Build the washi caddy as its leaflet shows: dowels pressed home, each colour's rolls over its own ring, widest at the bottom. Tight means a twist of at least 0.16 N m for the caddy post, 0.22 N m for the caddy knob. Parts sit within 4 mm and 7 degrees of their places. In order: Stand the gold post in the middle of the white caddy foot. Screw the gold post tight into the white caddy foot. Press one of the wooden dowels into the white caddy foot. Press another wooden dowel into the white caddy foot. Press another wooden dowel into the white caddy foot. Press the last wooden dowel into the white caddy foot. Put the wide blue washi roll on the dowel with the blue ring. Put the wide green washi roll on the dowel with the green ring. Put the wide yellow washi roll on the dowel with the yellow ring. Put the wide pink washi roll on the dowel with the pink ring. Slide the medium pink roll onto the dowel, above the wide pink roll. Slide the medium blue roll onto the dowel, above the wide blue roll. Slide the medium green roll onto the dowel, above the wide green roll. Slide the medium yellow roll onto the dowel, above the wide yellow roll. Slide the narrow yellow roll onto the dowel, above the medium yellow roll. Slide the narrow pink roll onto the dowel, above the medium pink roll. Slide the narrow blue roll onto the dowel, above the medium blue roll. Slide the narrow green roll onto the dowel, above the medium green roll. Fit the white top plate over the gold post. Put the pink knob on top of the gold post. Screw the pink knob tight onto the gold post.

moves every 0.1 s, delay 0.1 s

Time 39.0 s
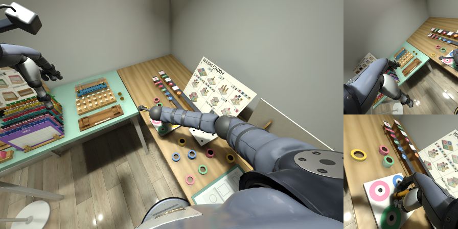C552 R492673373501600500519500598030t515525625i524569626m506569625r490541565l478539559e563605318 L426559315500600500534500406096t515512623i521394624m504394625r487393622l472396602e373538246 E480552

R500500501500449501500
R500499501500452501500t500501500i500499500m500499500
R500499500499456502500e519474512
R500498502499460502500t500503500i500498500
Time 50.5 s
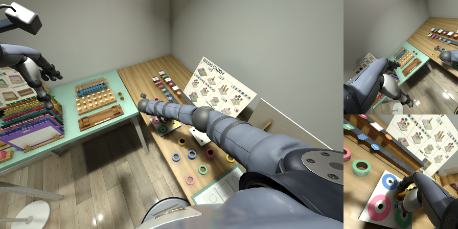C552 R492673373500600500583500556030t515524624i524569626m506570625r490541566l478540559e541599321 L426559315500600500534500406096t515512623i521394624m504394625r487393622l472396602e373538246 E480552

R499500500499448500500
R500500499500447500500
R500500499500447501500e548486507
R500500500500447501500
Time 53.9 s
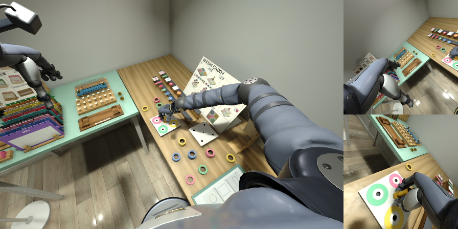C552 R492673373500600500417500556016t514528624i524559626m506558625r490541558l479541552e571577332 L426559315500600500534500406096t515512623i521394624m504394625r487393622l472396602e373537246 E480552

R500500499500520499500t503513497i498490497m499494497r499501499l500501499
R500500499500526500500t503515496i498489496m499493496
R501500499500528500500t504519495i498488496m499492496r500501499
R500500499500537500500t504520494m500491496e493522491
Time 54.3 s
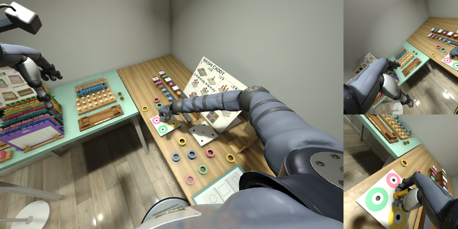C552 R492673373501600499433501575016t514528624i524559626m506558625r490542556l478542551e573585328 L426559315500600500534500406096t515512623i521394624m504394625r487393622l472396602e373537246 E480552

R500500500501547500500i497487495
R499500500501552500500r500501500e470523493
R499500500501554500500
R499500500500554499500e454516494
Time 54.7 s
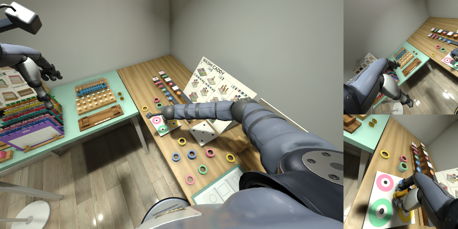C552 R492673373500600499502501600015t514528624i524559626m506557625r490543556l478542551e562597324 L426559315500600500534500406096t515512623i521394624m504394625r487393622l472396602e373538246 E480552

R498500500500553499500
R498500501500553499500
R498499501500553499500
R498499501501546499500
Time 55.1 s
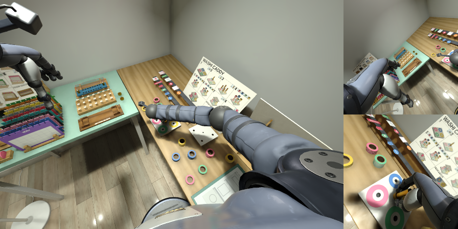C552 R493673373500600499566501575016t512527624i523558625m506557625r490543556l478542551e546601322 L426559316500600500534500406096t515512623i521394624m504394625r487393622l472396602e373538247 E480552

R498500501501537500500t507521494i498489496m499492496
R498500501500532500500e454482495
R498500501500524500500t504511498i499495498m500496498
R498499502501512500500t499500500i500499500m501500500
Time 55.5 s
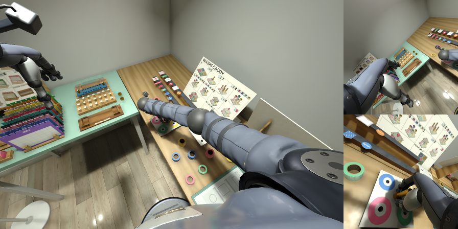C552 R493673373500600499597500525015t513527624i523558626m506558625r490543556l478542551e526597318 L426559316500600500534500406096t515512623i521394624m504394625r487393622l472396602e373538247 E480552

Rt500498500i500501500m501501500
Rt500497500i500502500m500502500
Rt501496500i500503500m500503500
Rt502494500i500510500m500509500r500499502l500499501
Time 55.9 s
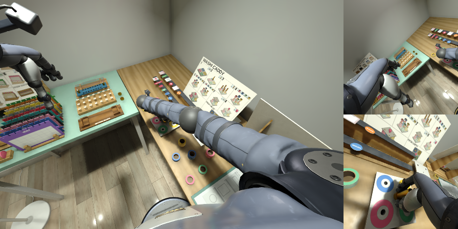C552 R493673373500600500599500514020t511525624i524560626m507560625r490543556l478542551e521595317 L426559315500600500534500406096t515512623i521394624m504394625r487393622l472396602e373538246 E480552

R499500500t502497500i500508500m500510500r500500504l501497503
Rt502501500r500498506l500499504
Rt502503500m500502500r500499503l501498504
Rr500497504l500499506
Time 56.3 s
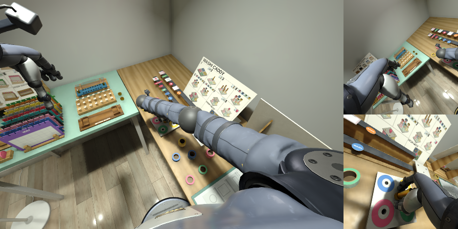C552 R493673373500600500599500515033t513521624i524569626m506570626r490542560l478540553e520595317 L426559315500600500534500406096t515512623i521394624m504394625r487393622l472396602e373538246 E480552

Rr500498504
hold
R500500500500493500500r500500502e512501506
R500500501500480500500r500501501
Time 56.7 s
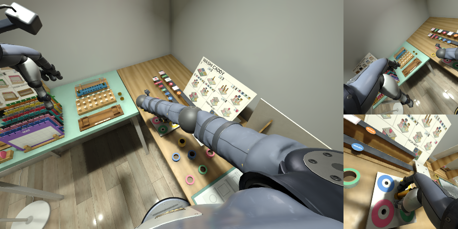C552 R493673373500600500599500515031t515524624i524569626m506570625r490539565l478539559e520595317 L426559315500600500534500406096t515512623i521394624m504394625r487393622l472396602e373538246 E480552

R501500500500471500500r500501501l501500500
R501500500500466500500
R500500500499459500500
R500500499499452500500e550496512
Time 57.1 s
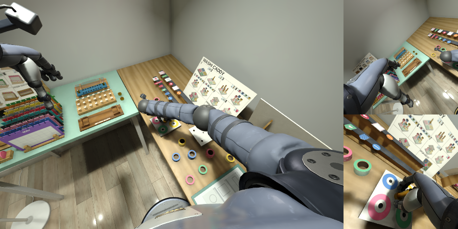C552 R492673373500600500586499552031t515524624i524569626m506570625r490540566l479539559e536598321 L426559315500600500534500406096t515512623i521394624m504394625r487393622l472396602e373538246 E480552

R500500499500450501500
R500500500500450501500e548487509
R500500500500449501500
R499499500499449501500
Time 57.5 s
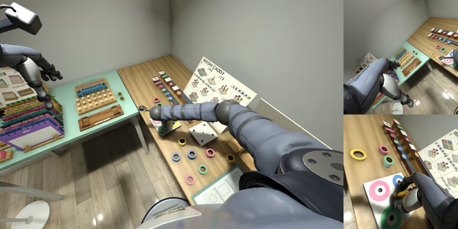C552 R493673373501600500528500596031t515524624i524569626m507570625r490540566l479539559e557595326 L426559315500600500534500406096t515512623i521394624m504394625r487393622l472396602e373538246 E480552

R499499500499450501500e532480506
R499499501500451501500t500502500i500498500m500499500
R499499501500454501500t501506499i500496499m500497499r500500499l500500499e513474509
R500499501500459501500t500505500m500495500r499500500l500500501
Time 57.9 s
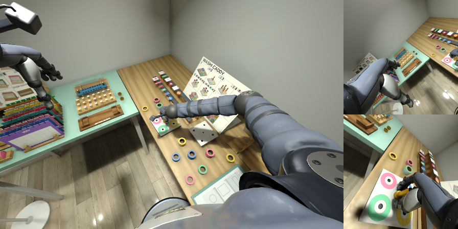C552 R492673372501600499454501589030t515524624i524569626m507570625r490540566l479539559e571587328 L426559315500600500534500406096t515512623i521394624m504394625r487393622l472396602e373538246 E480552

R500498503500474501500t500504500i500494500m500495500r500500501l500500501
Rt500503500m500496500r500500501l500500501
R499498502500499501500t500499500i500496500m500495500
Ri500499500m500495500
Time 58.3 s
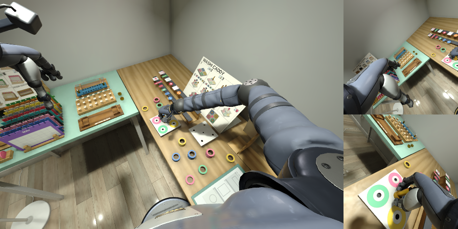C552 R492673372501600500423501564021t515528624i524563626m506564625r490540566l479539560e571578331 L426559315500600500534500406096t515512623i521394624m504394625r487393622l472396602e373537246 E480552

Rm500495500
Rt500504499i500497499m500499499l500500499
Rt501513497i499493498m499496498r500500498l500500498
Rt501517496i499492498m499495497r500500497l501500497
hold
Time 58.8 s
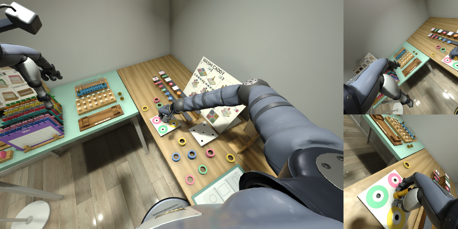C552 R492673373500600500423500564019t515527624i524561625m506561625r490540566l478539559e571578331 L426559315500600500534500406096t515512623i521394624m504394625r487393622l472396602e373537246 E480552

Ri499493498m500494498r500500497l501501497
Rr500500497
Ri498492497m500494497l501500498
Rt501516495r500500497l500500498
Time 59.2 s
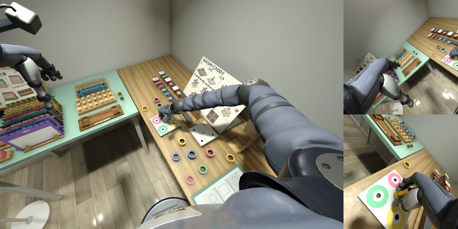C552 R492673373500600500423500564017t515529624i524561626m506560625r490540561l479540555e571578332 L426559315500600500534500406096t515512623i521394624m504394625r487393622l472396602e373538246 E480552

R500500500500502500500m500494497l500500498
R499500500500516500500t501518494i499491497m500493497r500500497l500500498
R500500500500532500500t502519494r500501497l500501498e503524490
R500500501500542500500t503520494m499492497l500501498
R500500501501548500500t503520494i498491497m499491496
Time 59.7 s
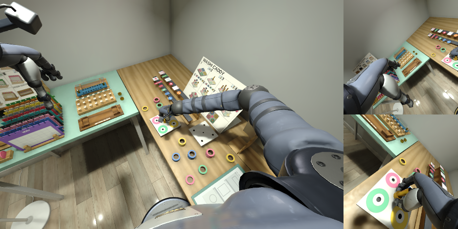C552 R492673372500600499441501580017t514529624i524560625m507561625r490540558l479540553e572584329 L426559315500600500534500406096t515512623i521394624m504394625r487393622l472396602e373538246 E480552

R500499501501551499500r499501499l500501499e473522494
R499500502500551499500
R500500502500551499500
R500499501501551499500t504522493r500502499e454512493
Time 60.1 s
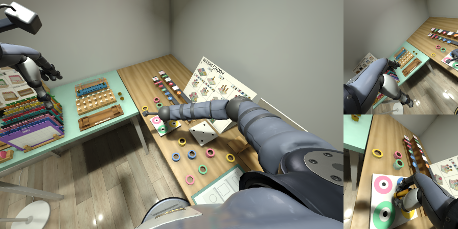C552 R492673373500600499520501598016t513528624i524559625m506560625r490541557l478541551e557596325 L426559315500600500534500406096t515512623i521394624m504394625r487393622l472396602e373537246 E480552

R500499501501551499500
R500499502500551499500
R500499501500546500500
R500499501500539500500t507522493
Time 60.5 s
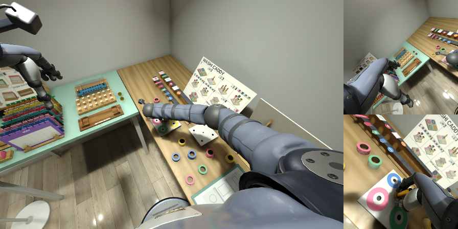C552 R492673373500600500577500564016t513528624i524559625m506560625r490543556l478541551e541599322 L426559315500600500534500406096t515512623i521394624m504394625r487393622l472396602e373538246 E480552

R500500501500534499500
R500500501500527499500t504513497i499495499m500495498e456483492
R500499501500514500500t500502500i500499500m500499500
Rt499499500i500501500m500501500
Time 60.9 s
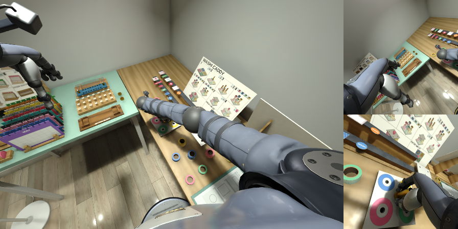C552 R493673373500600500598500518017t514529624i524560625m506561625r490543556l478541551e522595318 L426559315500600500534500406096t515512623i521394624m504394625r487393622l472396602e373538247 E480552

Rt499497500i500502500m500502500
R500500501t500497499i500503499m500503499
Rt501495500i500507500m500506500r500499501l500499501
Rt502497500i500507500r500500503l500499504
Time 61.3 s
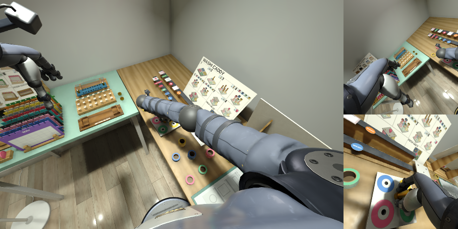C552 R493673373500600500599500514023t512525624i524562625m506564625r490543556l478541551e520594318 L426559315500600500534500406096t515512623i521394624m504394625r487393622l472396602e373537246 E480552

Rt502499500r500499504l500499503
Rt502501500i500503500m500502500r500498507l501499506
hold
R500500500500495500500r500500503l501499504
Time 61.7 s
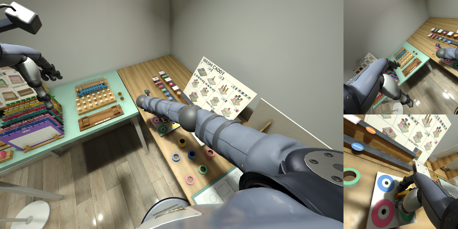C552 R493673373500600500599500515030t514523624i524568625m506569625r490542560l478540555e521594318 L426559315500600500534500406096t515512623i521394624m504394625r487393622l472396602e373537246 E480552

R500500500500484500500t500501500r500500502l500500502
R501500499500474500500r500500502
R502500498500470500500l500500501
R501500499500462500500
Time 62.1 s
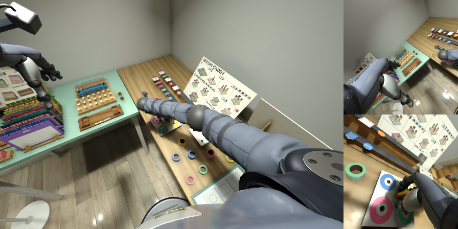C552 R493673373500600500593500536030t515524624i524569625m506569625r490541565l478539559e531597320 L426559315500600500534500406096t515512623i521394624m504394625r487393622l472396602e373538246 E480552

R500500499500453500500e549497512
R500501499499449500500
R500500499499448501500
R499500500500447501500e547484508
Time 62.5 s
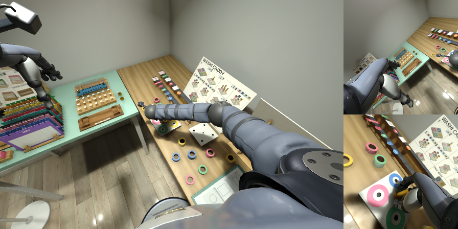C552 R493673372501600500551500586030t515524624i524569625m506569625r490541566l479539560e551596325 L426559315500600500534500406096t515512623i521394624m504394625r487393622l472396602e373538246 E480552

R499499500500447501500
R500499500499447501500e535479506
R500499501499448501500t500501500i500499500m500499500
R499499501500456501500t500504500m500498500e515476507
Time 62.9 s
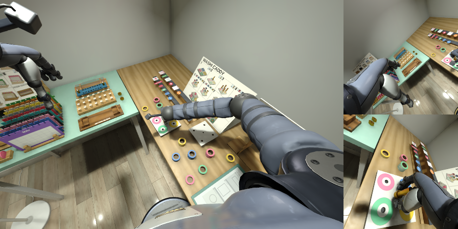C552 R493673372501600499464501593030t515524624i524569625m506569625r490541566l479539560e571586328 L426559315500600500534500406096t515512623i521394624m504394625r487393622l472396602e373538246 E480552

R499499501500465501500t500501500m500499500
R499499501499470501500t500505499i500498499m500498499
R499499502500475501500t500504500i500496500m500496500
R499498503500485501500
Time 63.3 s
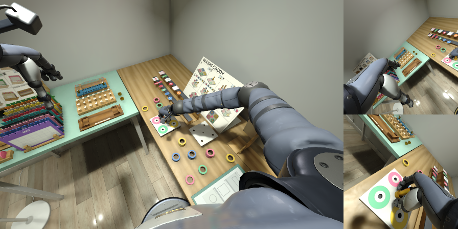C552 R492674372501600499422501562025t515528624i524567625m506567625r490541566l479539560e569576332 L426559315500600500534500406096t515512623i521394624m504394625r487393622l472396602e373538246 E480552

R500498502m500496501
Rt500498500i500496500m500496500
Ri500496500m500495500
Ri500496500m500500499
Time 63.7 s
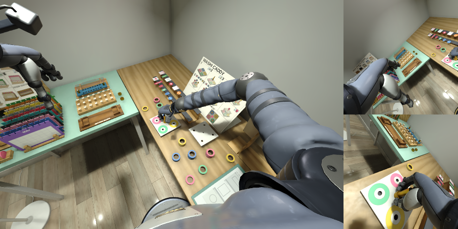C552 R492673372500600499417501555020t515529624i524564625m506564626r490541566l479539560e568573334 L426559315500600500534500406096t515512623i521394624m504394625r487393622l472396602e373538246 E480552

Ri500496500
R501500500t500504500i500499500m500497499
Rt501511497i499496498m500493498r500500498l500500498
Rt501512497i499496498r500500497l501500497
Rt501512497i499494498m500493498
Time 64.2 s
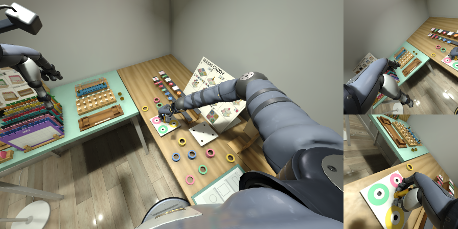C552 R492673372500600499417501555017t516529624i524561625m506562625r490541565l478539559e568573334 L426559315500600500534500406096t515512623i521394624m504394625r487393622l472396602e373538246 E480552

Rt500512497m500492497r500500497l501501497
Rr500500497
Rl500500498
Rm499492497r500500497l500500498
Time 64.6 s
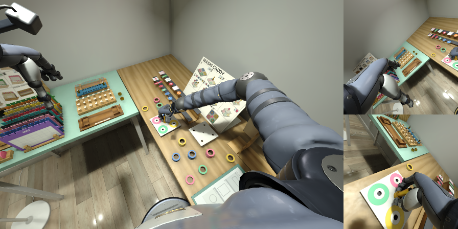C552 R492673372500600499417501555017t516530624i524561625m507562625r490541561l479540556e568573334 L426559315500600500534500406096t515512623i521394624m504394625r487393622l472396602e373538246 E480552

hold
Rr500501497l500501498
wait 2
R500501499500512500500r499501498l500501498
R500501499500524500500
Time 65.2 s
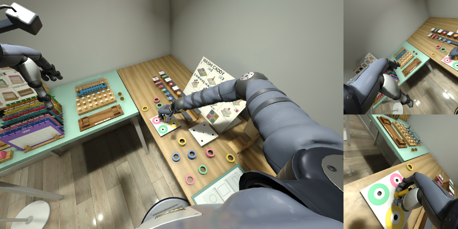C552 R492673372500600499417501555017t516530624i524561625m506562625r490541557l479541553e568573334 L426559315500600500534500406096t515512623i521394624m504394625r487393622l472396602e373538246 E480552

R501500500501529500500t501513496e511529487
R501500500501533500500t502516495i498493498m500490496r500501499
R501500500500542500500t502518494i498492497m500489495e490524492
R501500501500550500500r500501500
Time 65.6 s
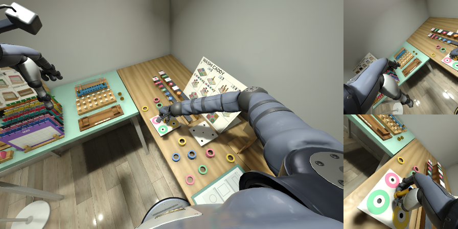C552 R492673372500600500446500584016t515530624i524561625m506562625r490542556l478542551e572585328 L426559315500600500534500406096t515512623i521394624m504394625r487393622l472396602e373538246 E480552

R501500501501553499500e467521494
R501500500501553499500t501516495i499493498m499490496
R501500500500553499500t500515495i499494498m499491496e455515494
R501500500500553499500t500513496i499495498
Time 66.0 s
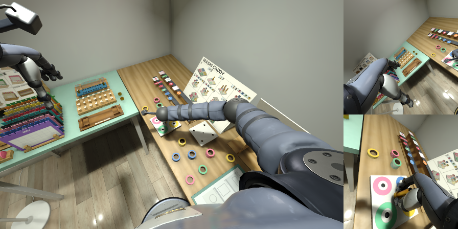C552 R492673372500600500520500598016t516530624i524560625m507561625r490543556l478542551e560595325 L426559315500600500534500406096t515512623i521394624m504394625r487393622l472396602e373538246 E480552

R501500500500553499500i499496499m499492497
R501500500500550499500
R501500500500542499500m500493497
R501500499500535499500
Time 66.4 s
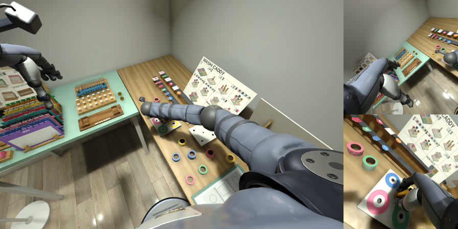C552 R493673373500600500584500554017t515529624i523560625m506561625r490543556l478542551e538599321 L426559315500600500534500406096t515512623i521394624m504394625r487393622l472396602e373537246 E480552

R501500499500529500500t501509498i500497499m500495498e458485493
R501500499500517500500t500503500i500499500m499498500
Rt500499500i500501500m499501500
R501500500500501500500t500498500i500502500m500502500
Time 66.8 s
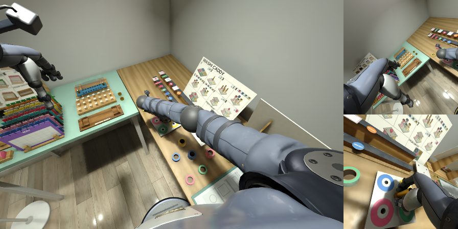C552 R493673372500600499599500515017t515529624i524560625m506562625r490543556l478542551e522595317 L426560315500600500534500406096t515512623i521394624m504394625r487393622l472396602e373538246 E480552

Rt500497500i500504500m500503500
R500500500t500496500i500506500m500505500
Rt500496500i500506500m500506500r500499502l500499501
Rt500498500i500505500r500498506l501498505
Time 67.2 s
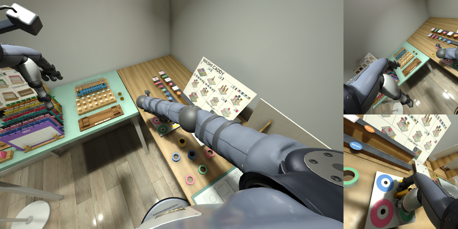C552 R493673372500600499599500514026t515525624i524565625m506566625r490543556l478542551e520594317 L426560315500600500534500406096t515512623i521394624m504394625r487393622l472396602e373538246 E480552

Rt500501500r500499505l500498504
Rt500501500r500497505l501498504
Rr500498504l501498503
Rl501499503
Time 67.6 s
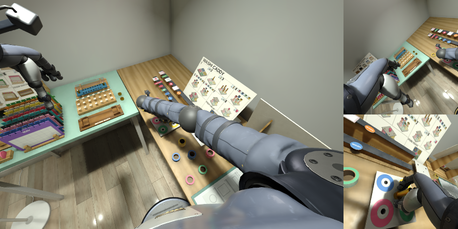C552 R493673372500600499599500514030t515524624i524569625m506569625r490541561l478539555e521594317 L426560315500600500534500406096t515512623i521394624m504394625r487393622l472396602e373538246 E480552

R500500500500496500500r500500502
R500500501501484500500r500501501e527505510
R501500501500473500500r500501501l500501501
R502500499499466500500r500501501
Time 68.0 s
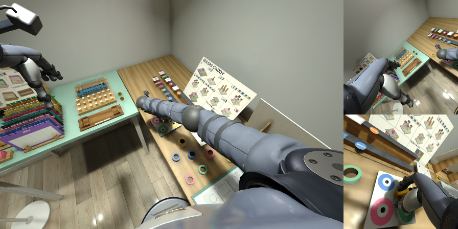C552 R493673373500600500595499530030t515524624i524569625m506569625r490540565l479538558e531596321 L426559315500600500534500406096t515512623i521394624m504394625r487393622l472396602e374538246 E480552

R500500499500458500500l500501501
R500500500500452500500r500500501
R499500500500450501500e549491511
R499500500500450501500
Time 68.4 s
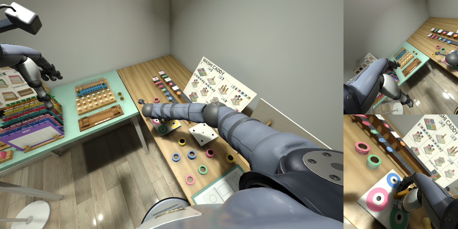C552 R493673372501600500565499576030t515524624i524569625m506569625r490540566l479539559e546596324 L426559315500600500534500406096t515512623i521394624m504394625r487393622l472396602e373538246 E480552

R500500500499450501500e543484508
R500500500499450501500
R499498500500450501500e534480506
R499499500500450501500
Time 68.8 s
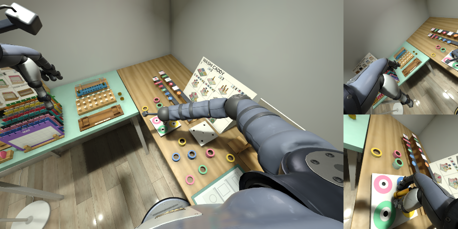C552 R493674372501600499494501600030t515524624i524569625m506569625r490540566l479539559e564590327 L426559315500600500534500406096t515512623i521394624m504394625r487393622l472396602e373538246 E480552

R499499500499451501500t500506499i499497500m500497499r500500499e515474508
R500499501499455501500t500501500i499500500m501500500r500501500
R500497503501472501500t500507499i499497499m500496499r500500499
R499497504501490502500t500499500i501500500m500499500r500500501
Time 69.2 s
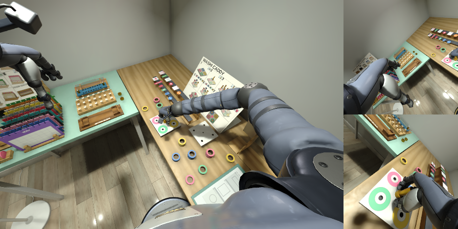C552 R493674371502600499429502570026t515527624i523568625m506568625r490540566l479539559e571579331 L426559315500600500534500406096t515512623i521394624m504394625r487393622l472396602e373538246 E480552

Ri501500500
Rt500500501i501499501m500498501
Rt500503500i500496500m500496500
Rt500503500m500495500
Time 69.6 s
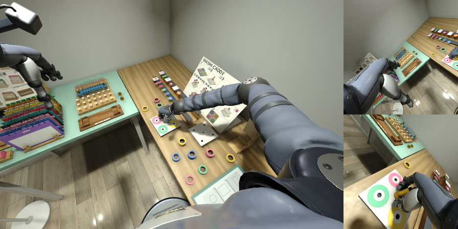C552 R493673372500600500423500564024t515527624i524567625m506566625r490540567l479539559e570577332 L426559315500600500534500406096t515512623i521394624m504394625r487393622l472396602e373538246 E480552

Rt500504500i500494500m500495500
Rt500499500m501500500
Ri500495500m500501500
Rt500506498i499498499m500496498r500500499
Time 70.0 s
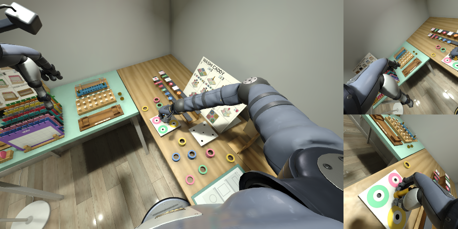C552 R492673372500600500423500564019t515529625i524563626m506563626r490540567l479539559e570577332 L426559315500600500534500406096t515512623i521394624m504394625r487393622l472396602e373538246 E480552

Rt501515496i498495498m499492497r500500497l500500498
Rt501512497m500493498l501500497
Rt501512497i499494498r500500497
R500500500t501513497i499493498m500493498r500500497l501501497
